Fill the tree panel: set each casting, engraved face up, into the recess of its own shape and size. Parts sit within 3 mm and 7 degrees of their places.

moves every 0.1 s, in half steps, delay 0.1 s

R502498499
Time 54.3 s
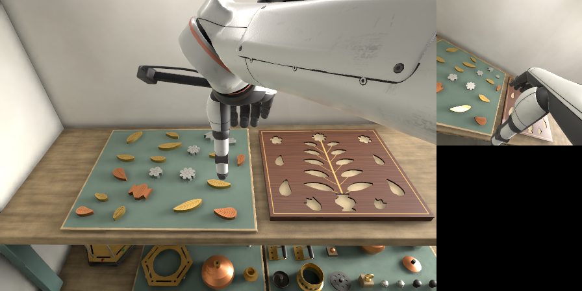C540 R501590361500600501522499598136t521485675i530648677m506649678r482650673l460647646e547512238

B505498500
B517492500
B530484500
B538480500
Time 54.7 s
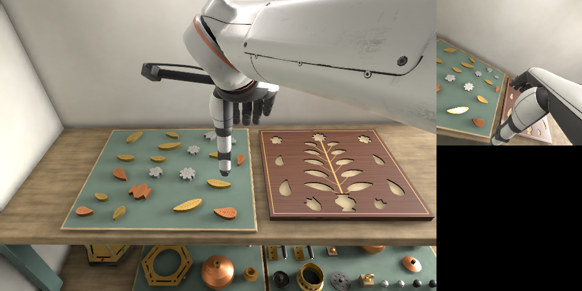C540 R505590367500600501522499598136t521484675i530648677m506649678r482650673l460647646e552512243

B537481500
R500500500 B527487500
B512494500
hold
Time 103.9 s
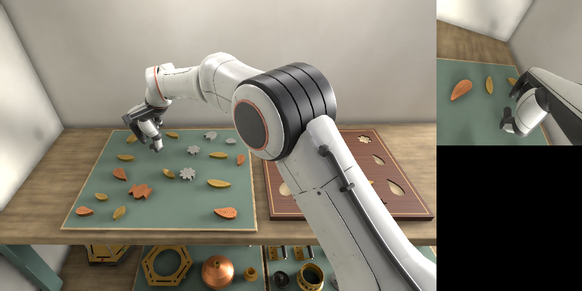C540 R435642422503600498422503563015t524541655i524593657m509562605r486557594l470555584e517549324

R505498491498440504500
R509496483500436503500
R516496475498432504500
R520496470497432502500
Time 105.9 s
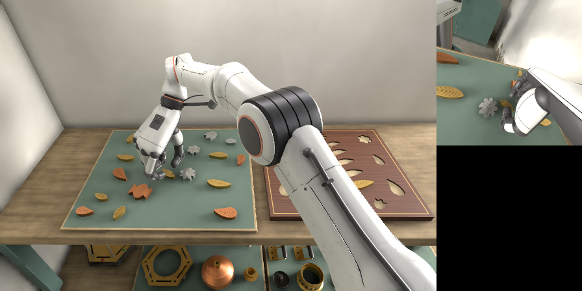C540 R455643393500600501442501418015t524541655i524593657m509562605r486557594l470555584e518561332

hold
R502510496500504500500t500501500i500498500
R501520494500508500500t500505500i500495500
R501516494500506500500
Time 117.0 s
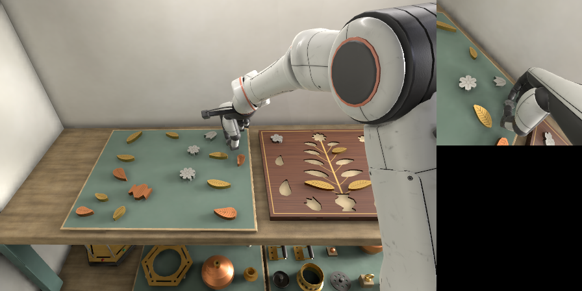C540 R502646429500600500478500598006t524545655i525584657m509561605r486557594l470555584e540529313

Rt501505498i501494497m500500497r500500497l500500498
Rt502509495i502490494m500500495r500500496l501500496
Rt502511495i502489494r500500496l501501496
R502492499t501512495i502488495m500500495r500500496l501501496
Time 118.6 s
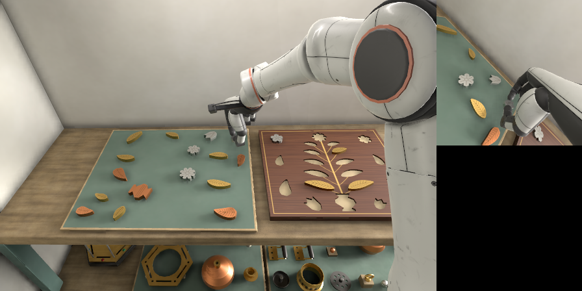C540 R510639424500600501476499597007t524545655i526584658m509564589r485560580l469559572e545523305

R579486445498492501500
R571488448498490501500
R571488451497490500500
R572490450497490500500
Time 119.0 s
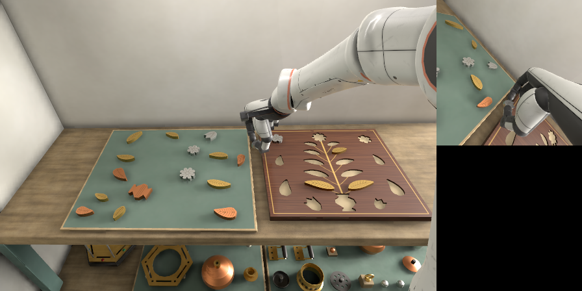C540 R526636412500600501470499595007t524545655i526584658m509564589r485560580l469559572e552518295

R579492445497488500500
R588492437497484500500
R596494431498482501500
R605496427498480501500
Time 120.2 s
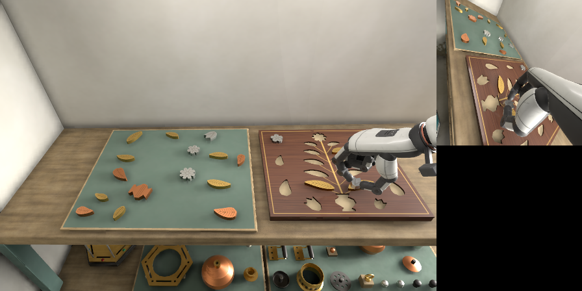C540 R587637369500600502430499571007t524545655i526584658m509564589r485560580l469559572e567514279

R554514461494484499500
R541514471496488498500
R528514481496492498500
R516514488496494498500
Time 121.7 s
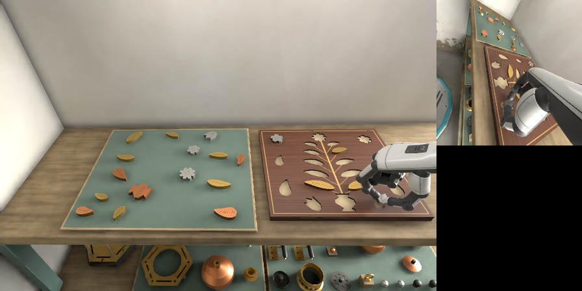C540 R597641362501600499423501564007t525545655i526584658m509564589r486561579l469559572e572515282

R499504498501498502500
R497508500501496502500
R500510500
R500508500
R499508498
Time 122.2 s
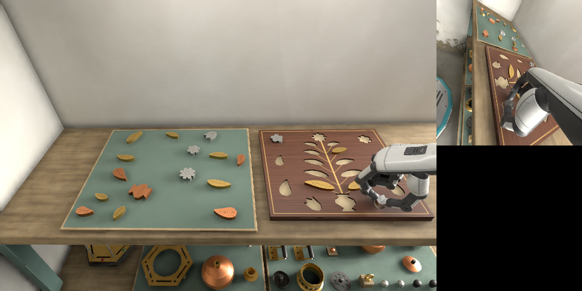C540 R597643362500600499422500562007t525545655i526584658m509564589r486561579l469559572e574516284

R499508498
R499506498
hold
R500500500
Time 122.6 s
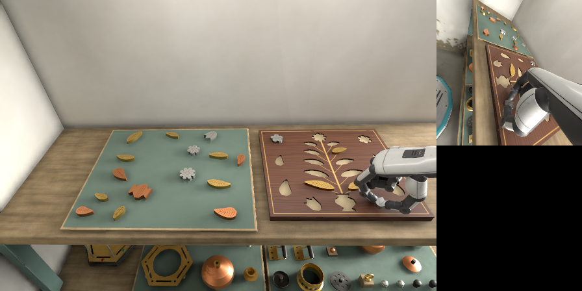C540 R596645362500600499422500562007t525545655i526584658m509564589r486561579l469559572e574516284

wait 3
R500500497t501507497i501494497
Rt499500500i500499500
Rt500499500i500501500
Rt500498500i500502500
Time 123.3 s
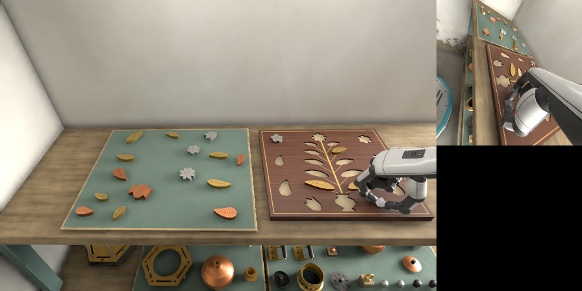C540 R596645362500600499422500562008t524545655i526584658m509564589r486561579l469559572e574516285

R500490500t501497500i500503500
R497482500t500495500i499507500m500499503r500499502l500499502
R483480498500498500500t500497499i499506499m500499508r500498506l501497504
R460484498t499500500m500499508r500498505l501497508
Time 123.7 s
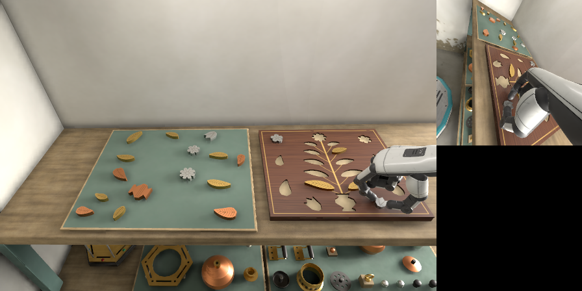C540 R596643362500600499422500562014t525541655i525589658m509563590r486560581l469559574e573515283

R422486497500496500500m500500509r500498509l501499505
R387486494500494500500m500500508l501500503
R370486494500492500500m500500507r500499507l501500502
R367488494501492502500m500500503r500500503l500500502
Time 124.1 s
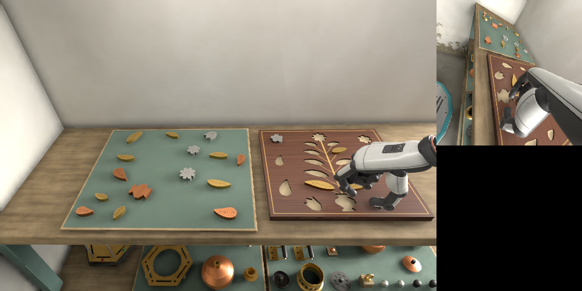C540 R577640362501600499419501559014t524541655i525592657m509562602r486557590l469556580e563513276

R367490494501494502500m500500502r500500502l500500502
R367492494501494502500r500500501l500500503
R370492494502494503500
R370492494501494504500
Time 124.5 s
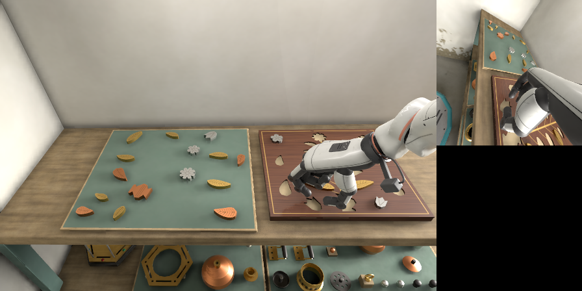C540 R548638361502600499417502555014t524542655i525592657m509562605r486557593l469556583e557512268

R370492494501496504500l501499501
R370494494502496503500
R370496494502496503500
R371498496504496505500
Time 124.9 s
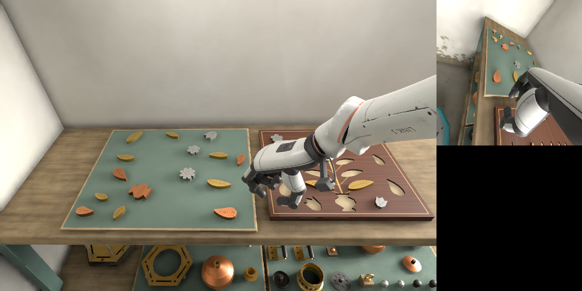C540 R519637360502600499415502552014t524542655i525592657m509562605r486557594l470555585e555511266

R368498496502496506500
R370498494501496504500
R371500496502496503500
R368502496502496503500
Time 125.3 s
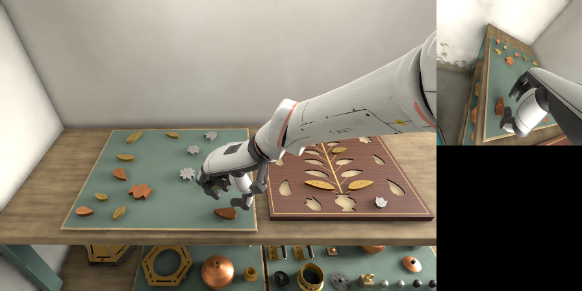C540 R490637360502600499413502549014t524542655i525592657m509562605r486557594l470555585e551512273

R368502496501496504500
R371502496
R368504496502498506500
R371506496504498505500
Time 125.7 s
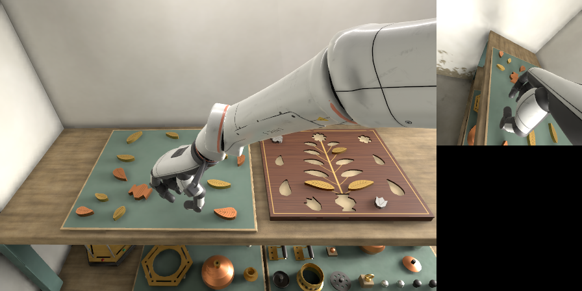C540 R462639359502600499412502547014t524542655i525592657m509562605r486557594l470555585e540515282

R379506497502498503500
R389506497501498504500
R410508498501498504500
R430508498
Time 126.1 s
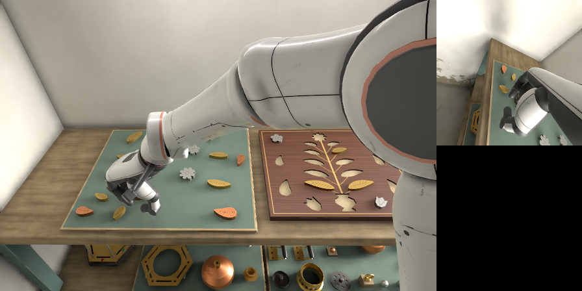C540 R436641359501600499411502545014t524542655i525592657m509562605r486557594l470555585e528520289

R449510499
R469510499
R486506501
hold
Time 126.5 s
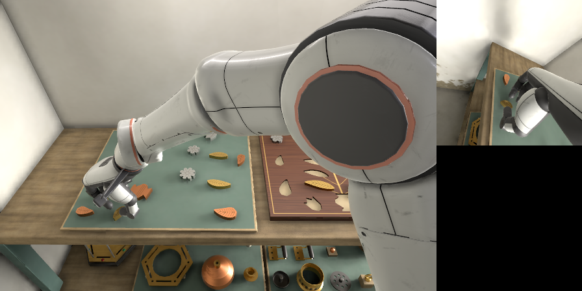C540 R427643358500600500411501545014t524542655i525592657m509562605r486557594l470555585e523523291

hold
hold
hold
hold
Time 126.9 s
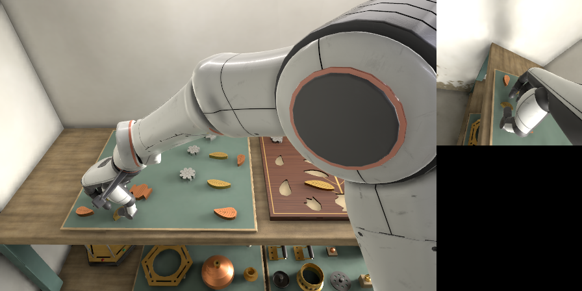C540 R426643359500600500411500545014t524542655i525592657m509562605r486557594l470555585e523523291

hold
R504498499
hold
hold
hold
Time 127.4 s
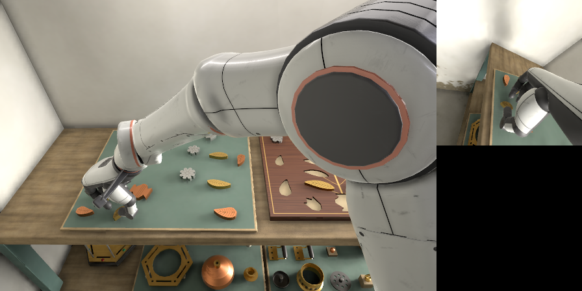C540 R426643359500600500411500545014t524542655i525592657m509562605r486557594l470555585e523523291

R503510500500498500500t500503500i500497500
R503520500t500505500i500495500
R503516500i500495500
Rt500503500i500494500
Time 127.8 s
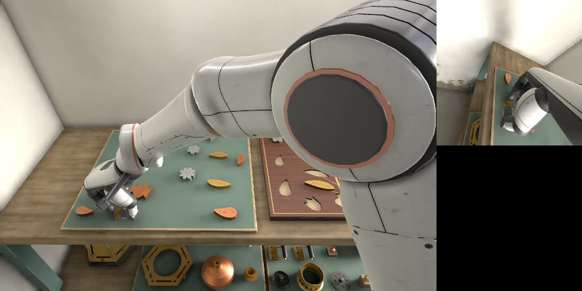C540 R427646359500600500410500544008t524546655i525588657m509562605r486557594l470555585e522524292

Rt500502500i500494500
Rt500502499i501494499
Rt500503499i501494499
Rt500504500i501494500
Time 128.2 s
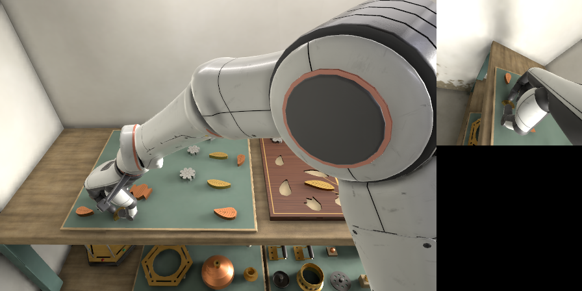C540 R427646359500600500410500544003t524548655i526582657m509562605r486557594l470555585e522523292

Rt500500499i500499499
Rt501504497i501496497m500500498r500500497l500501498
Rt501507496i501493495m500500495r500500496l501500496
Rt501509496i501492496r500500496l501501496
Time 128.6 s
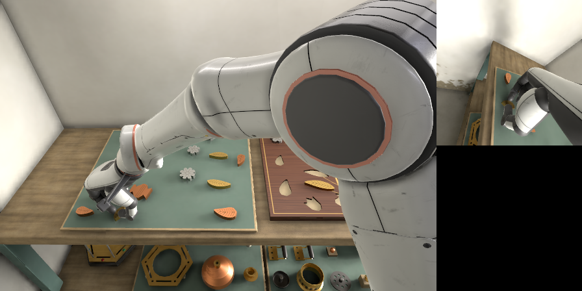C540 R427646359500600500410500544003t524548654i526581657m509562603r486557591l470556583e522523292

R502492499t501510496i501491496m500500495r500500496l501501496
R502486499m500500496r500500496l501501496
R500476500m500500496r500501496
R500470500m500500496r500501496l500501497
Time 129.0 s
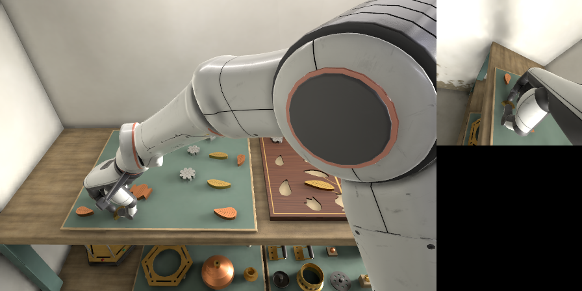C540 R427644359500600500410500545003t524548655i526581657m509562597r486557586l470557578e523523291

R502478499m500500496r500501496l500501497
Rm500500496r499501496l500501497
Rm500500496r499501497l500501497
hold
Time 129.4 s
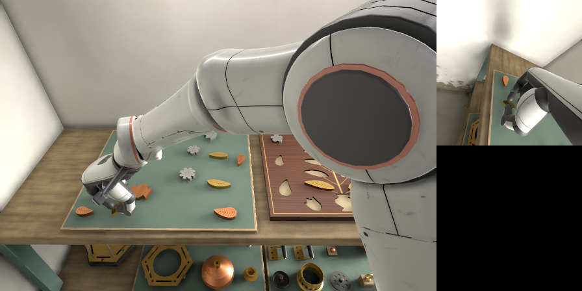C540 R427641359500600500410500544003t524548655i526581657m509562592r486558581l469558574e524522291

R504496502m500502498r500502498l500501498
R523492510501506502500
R547486522501514502500
R578484536500524500500m500500499r499502499
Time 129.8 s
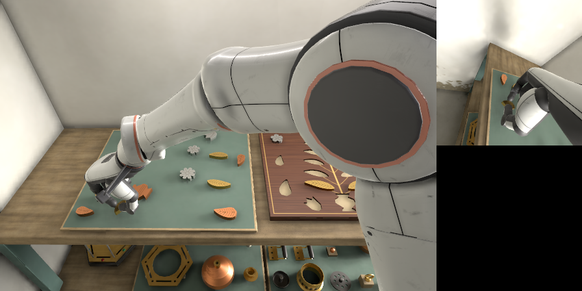C540 R432640361499600500413499549004t524548655i526581657m509564589r486560580l469559572e527521289

R602486548500530500500
R614486553500532500500
R616488552499534498500
R616490552500534497500
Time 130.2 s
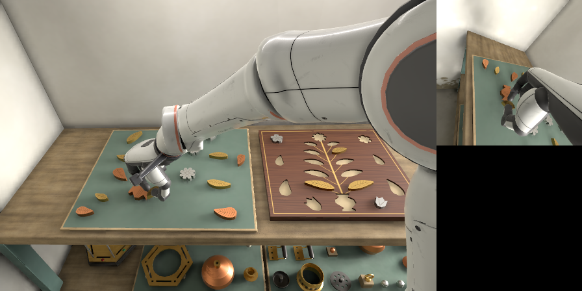C540 R455637372498600500427499569003t524548655i526581657m509564589r485561579l469559572e537516286

R616492552500534497500
R614492553500534497500
R615494555500534497500
R618494555500534497500
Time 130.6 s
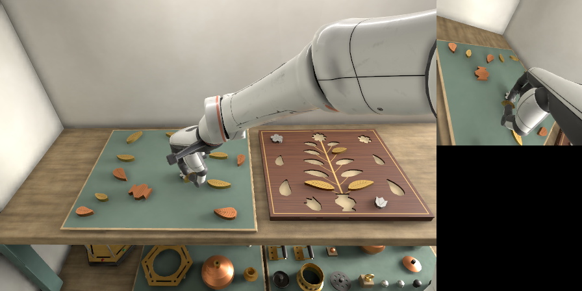C540 R479636383497600500447499585003t524548655i526581657m509564589r485561579l469559572e544515283

R620494554500534497500
R620496554500534497500
R619498553500534497500
R616500552502534496500
